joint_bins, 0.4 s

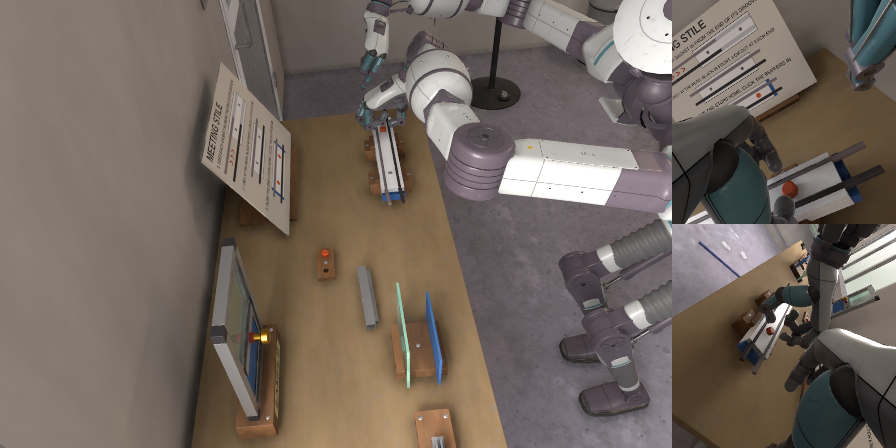R joints 103 75 -49 92 115 -76 -82, 740 -489 143, 44 0 -90, 3 100 1, 47, tips 22 12 153, 22 104 155, 9 55 93. L joints 135 -4 -92 89 62 -92 98, 708 -306 82, 1 -1 -100, -99 -10 -1, 17, tips 24 -32 133, 25 -85 135, 9 -55 92. Torso joints 290. Base. Camera 810 964 1024, 3 -70 -71, -99 5 -10

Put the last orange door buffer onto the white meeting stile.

128 127 128 128 127 128 128 101 128 128 128 128 128 128 128 128 128 135 139 131 133 135 129 121 38 128 128 128 128 128 128 128 128 128 129 128 128 128
